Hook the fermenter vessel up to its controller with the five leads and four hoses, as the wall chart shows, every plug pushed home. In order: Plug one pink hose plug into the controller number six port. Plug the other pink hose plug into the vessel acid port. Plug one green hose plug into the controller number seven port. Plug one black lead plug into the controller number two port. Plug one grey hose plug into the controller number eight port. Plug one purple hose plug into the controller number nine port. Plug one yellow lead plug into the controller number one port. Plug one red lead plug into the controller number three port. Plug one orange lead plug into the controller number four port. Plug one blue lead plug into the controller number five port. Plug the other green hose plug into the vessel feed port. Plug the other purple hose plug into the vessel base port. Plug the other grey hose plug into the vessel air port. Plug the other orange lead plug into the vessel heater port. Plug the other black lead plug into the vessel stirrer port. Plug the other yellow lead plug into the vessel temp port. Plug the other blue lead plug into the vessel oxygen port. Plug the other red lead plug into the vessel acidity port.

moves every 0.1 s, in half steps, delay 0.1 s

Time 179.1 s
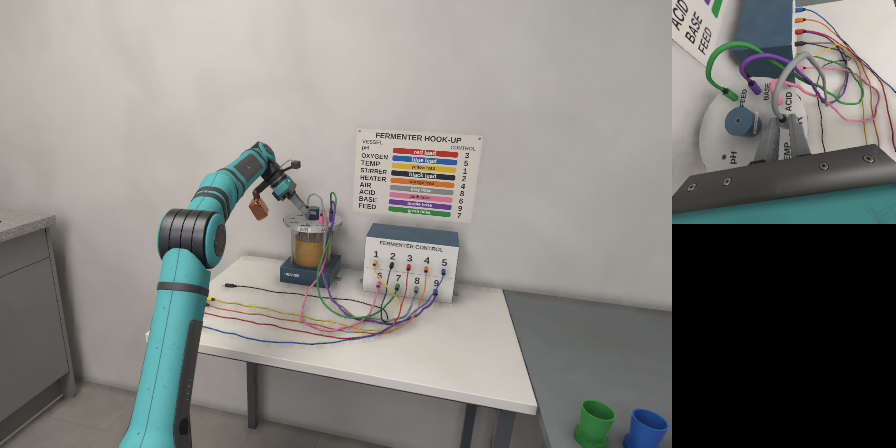C517 R480599595567574498497500400014

R502522496
R502520496
R502520496
R504520497502500501500
R504524497
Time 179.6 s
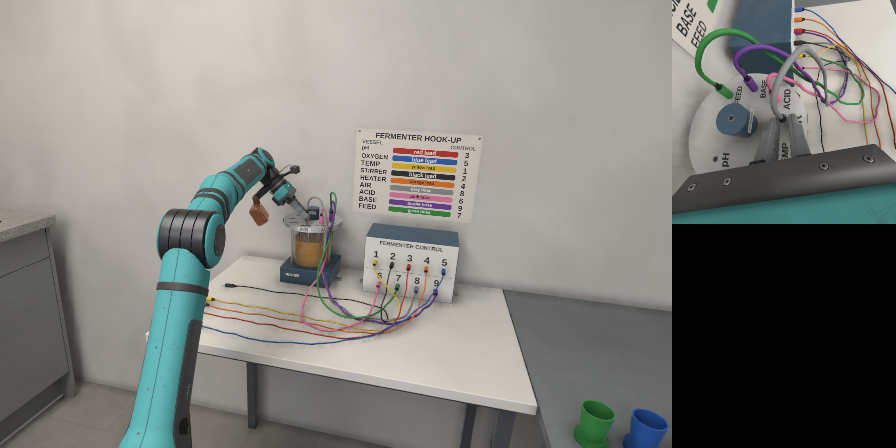C517 R480603595569572497497498400014

R505528498500500504500
R506530501
R508538502497500507500
R510544502
R510542502
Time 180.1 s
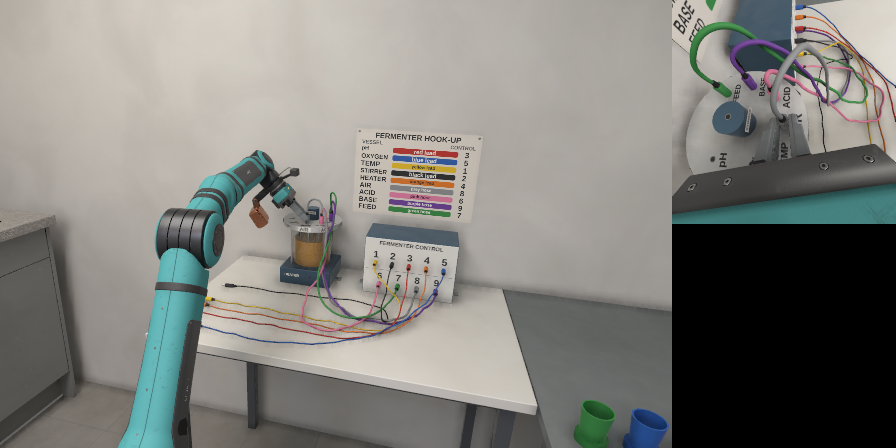C517 R480605595569572498498499400014

hold
hold
hold
R504516500499502506500
R501498498500500504500
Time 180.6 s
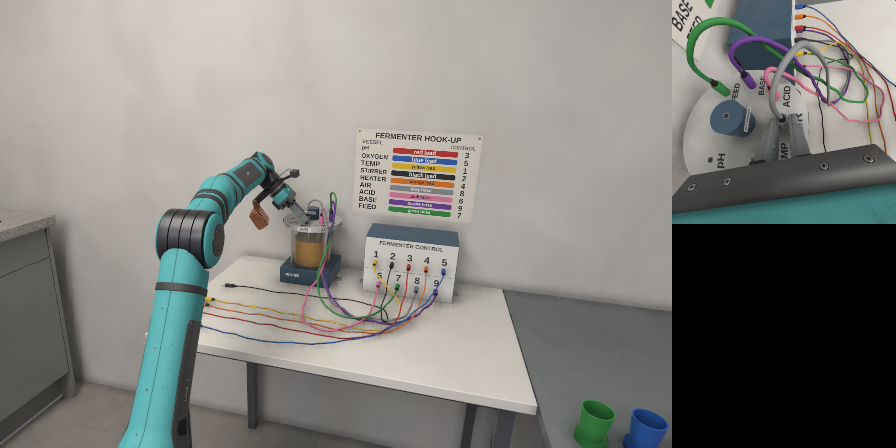C517 R480606595569572498498499400014

R499494497501500503500
R500492496
hold
hold
R502492496500500500514
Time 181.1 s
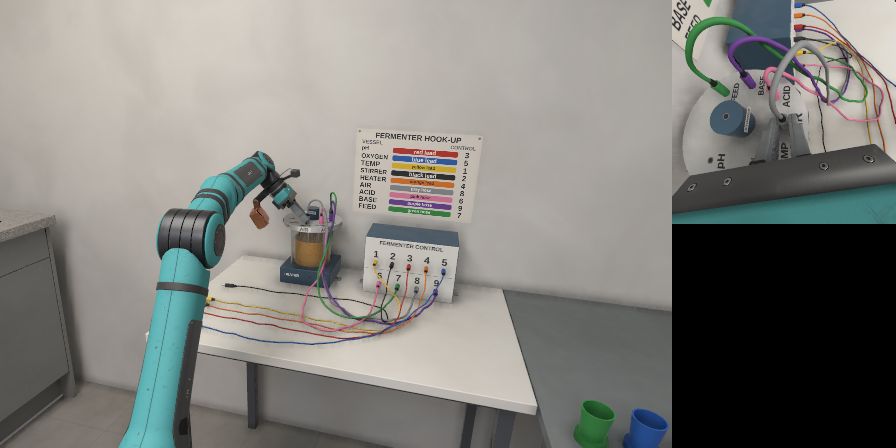C517 R480606595569573497497499400014

R501492498500500500500
hold
R501498498
R502498496
R508498497502496501500
R519498498501490503500
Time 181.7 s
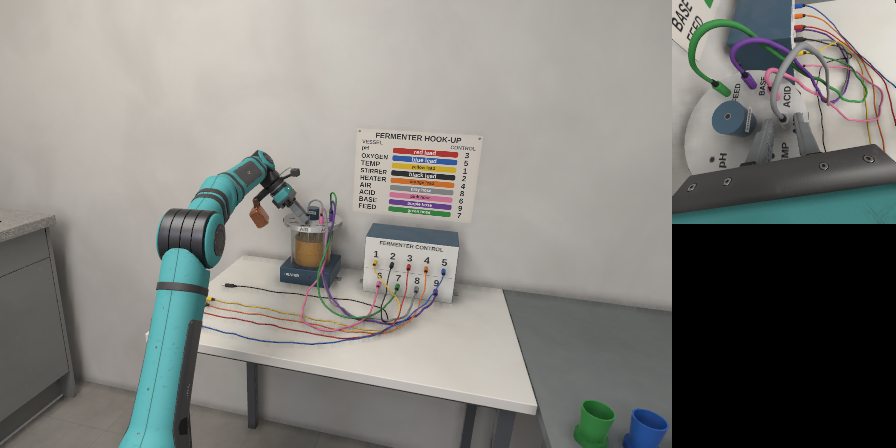C517 R480605595569573497497499400028

R533496500501480503500
R543496503502474505500
R549496503503476504500
R549496503
R540496504502492501500
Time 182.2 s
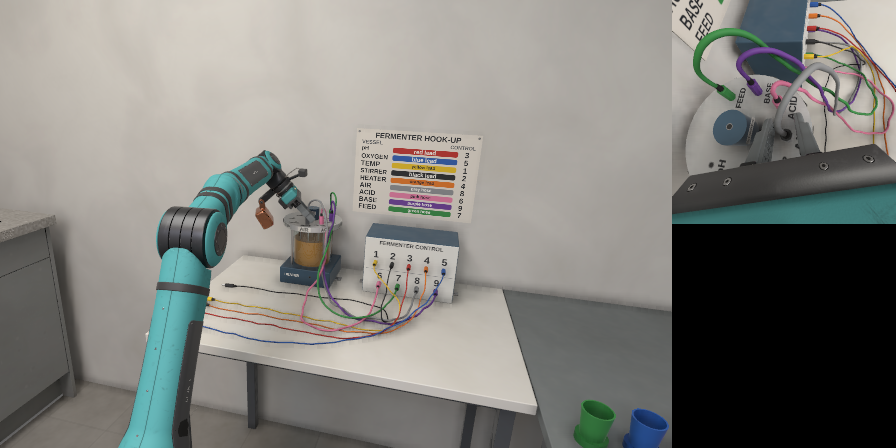C517 R486605595567574506509499400028

R531496504
hold
hold
hold
hold
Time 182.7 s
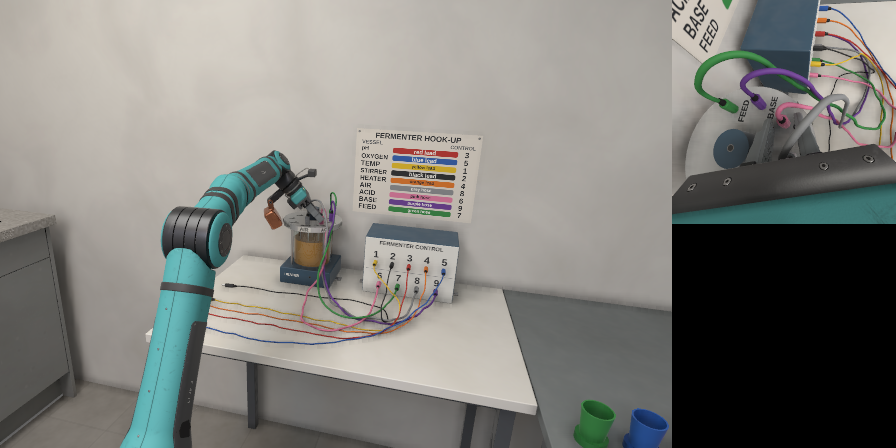C517 R492605596566574509513500401028

R501498498500500500472
hold
hold
hold
hold
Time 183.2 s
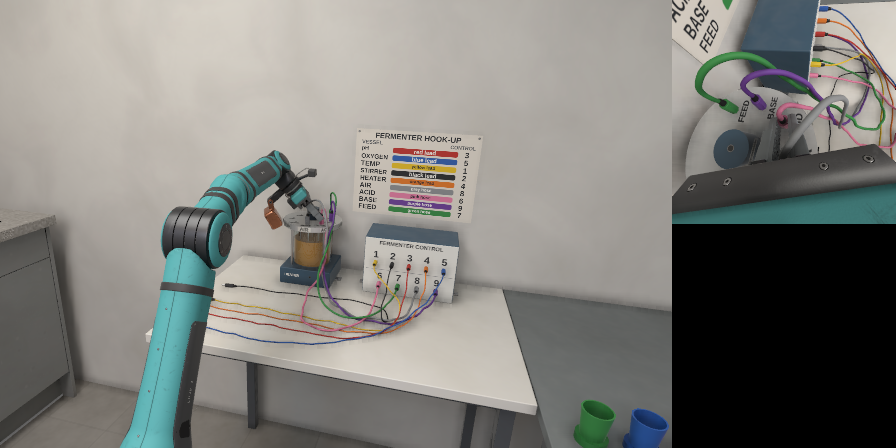C517 R492605596566574509513500401012

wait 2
R501500498
R503504499499500502500
R503508499
R504514500498500504500
R506520501
R506524501
R508530502497500505500
R508536502
R510540502
R508542502
R508540502497500507500
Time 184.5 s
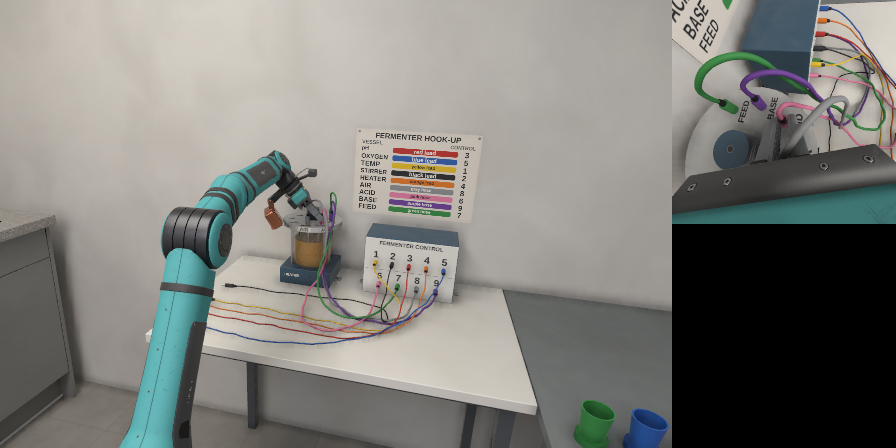C517 R492605596566574509513500401012

hold
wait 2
R504518500498500504500
R501498498499500502500
R499494497
hold
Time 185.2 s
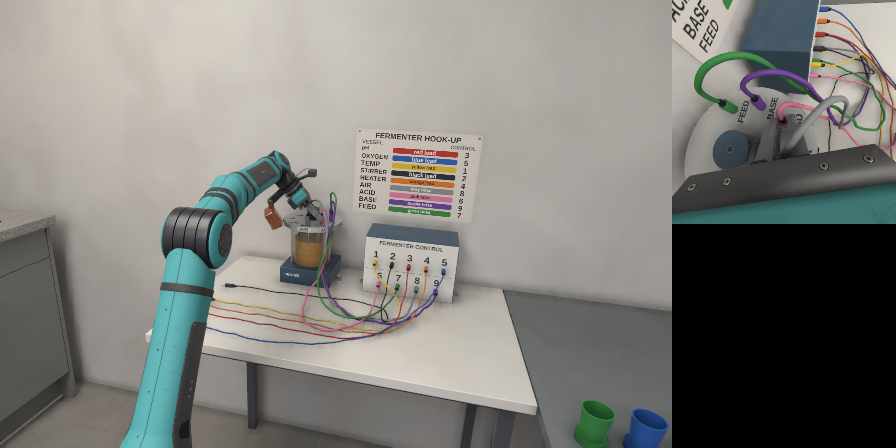C517 R492605596566574508513500401012

R499492497502500501500
hold
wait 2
R499492497503500499513
hold
R499494497
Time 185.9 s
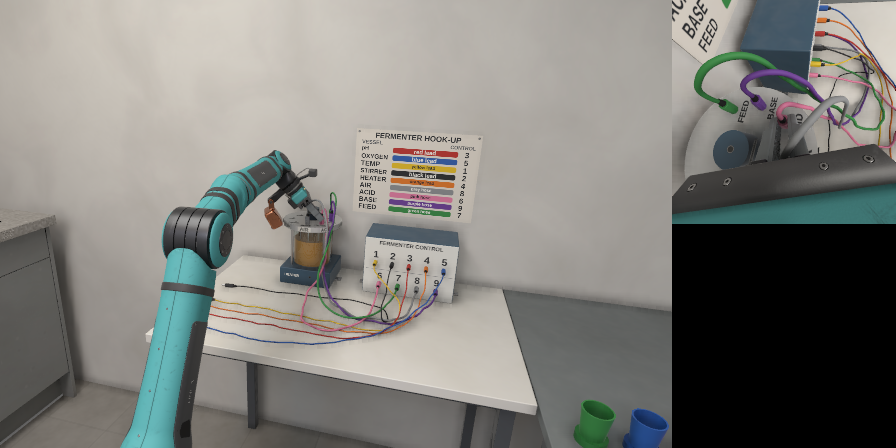C517 R492605596566575508513500401018

R502498496500500500500
R493496497
R475490492
R447482490
R416474485
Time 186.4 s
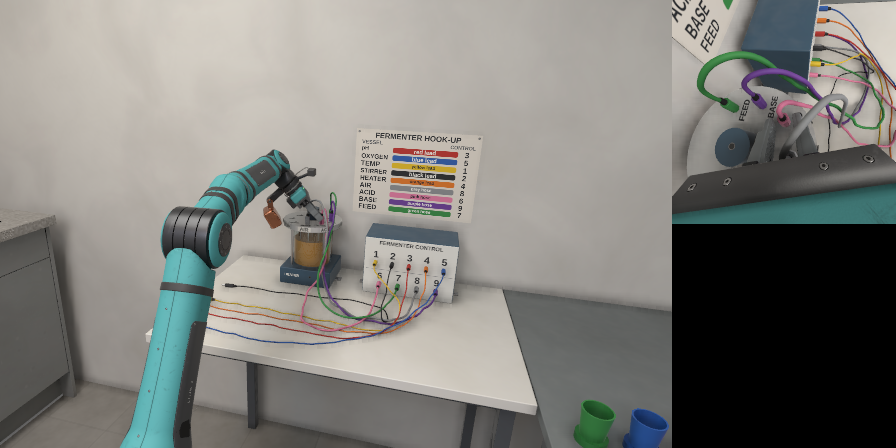C517 R491604596566574509513500401025

R394476476501500507500
R382486464501502521500
R388500451502504534500
R402516445504504544500
R416532443504504548500
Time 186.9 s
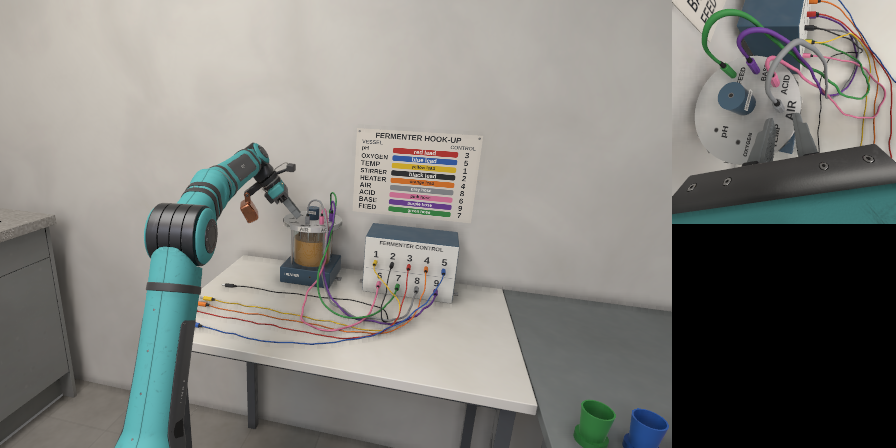C517 R471601591560579509512502401025

R427540443503504550500
R432546443502504552500
R432546443502506552500
R432546443502506552500
R432546443502506552500
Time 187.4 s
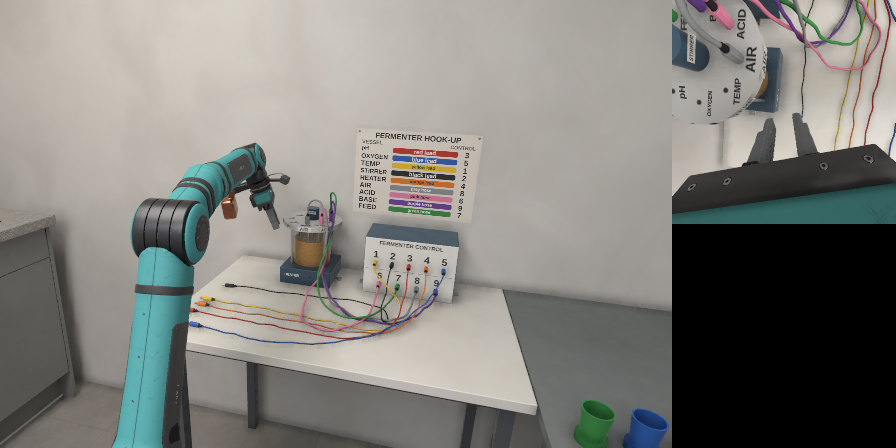C517 R455609580531595509508507401025

R431548445500506551500
R429546444500506551500
R428546446500508551500
R428544446500508551500
R427546448499508553500
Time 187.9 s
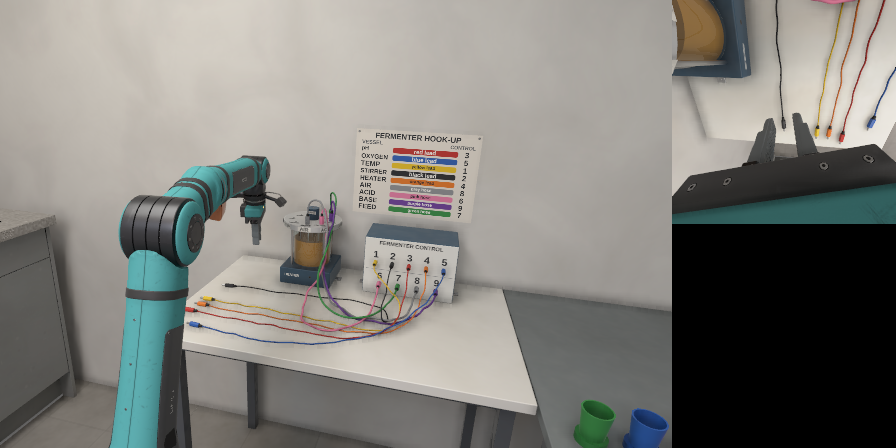C517 R440619570498600509500509400025

R427544448499508553500
R425544449500510551500
R426540450500510551500
R426540450500510551500
R426540450498512550500
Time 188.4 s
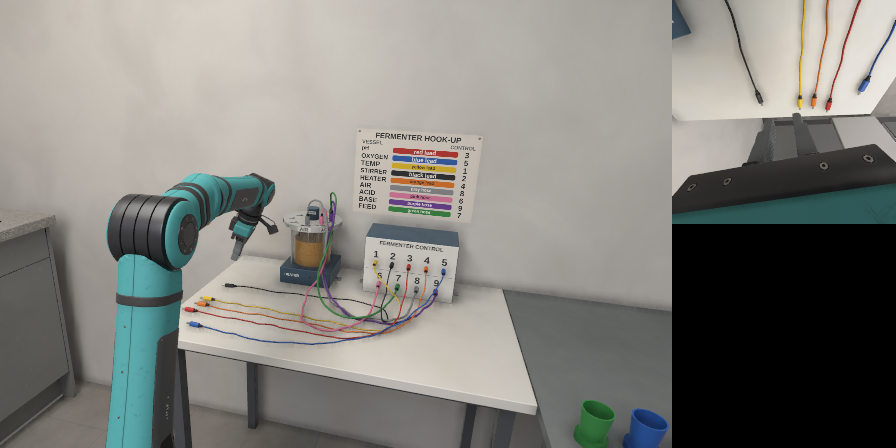C517 R425628560464593510491508401025

R426542451499512548500
R426548451499514548500
R433560455501514545500
R441574461499512539500
R456578471500510529500
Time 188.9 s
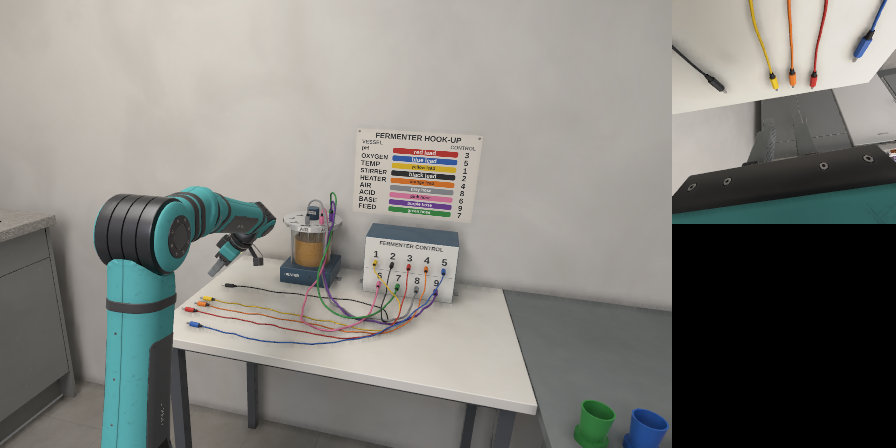C517 R410638550436576515481503402025

R472570480
R485548489500502509500
R494526493
hold
hold
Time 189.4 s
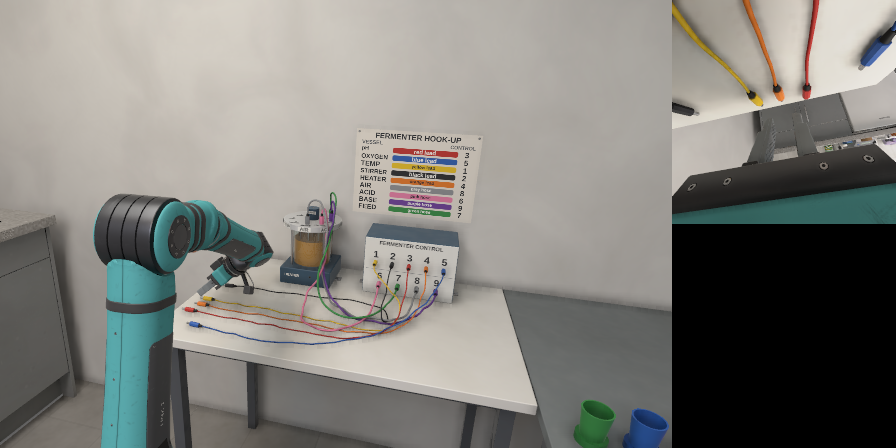C517 R404651547428567517477500403025

hold
hold
R501510498
R500524500
R500540500
R498546499
